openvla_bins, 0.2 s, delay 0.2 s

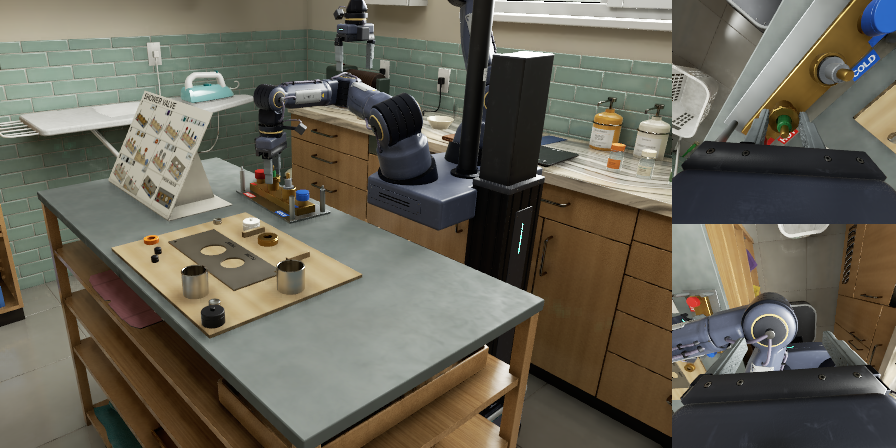R 57 -482 1730, -1 92 38, 76 -24 60, 110. L -180 -134 1615, -1 92 38, -30 36 -88, 42. Base. Camera 563, 1 -92 -38

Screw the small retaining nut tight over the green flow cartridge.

128 128 128 128 128 128 255 128 128 128 127 204 160 70 128 128 128
